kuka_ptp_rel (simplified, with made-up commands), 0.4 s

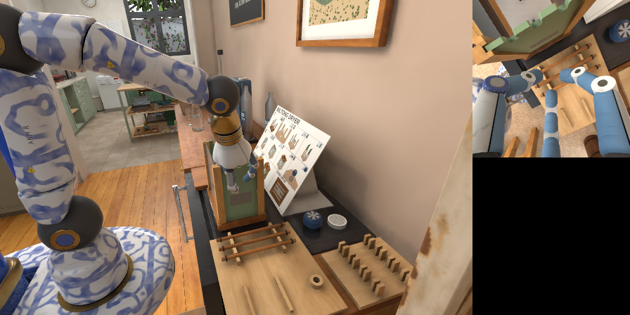R joints -4 -2 -8 119 21 56 45, 432 51 210, 17 29 -94, 53 -83 -16, 26, tips 0 -21 146, 18 10 146, -18 11 147. Torso joints 537. Base. Camera 303 -470 539, 21 87 -44, 96 -27 -6

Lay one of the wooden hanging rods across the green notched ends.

PTP_REL {A1 -0.76, A2 3.18, A3 1.65, A4 7.52, A5 -5.91, A6 -15.02, A7 18.46}
GRIP(25.6)
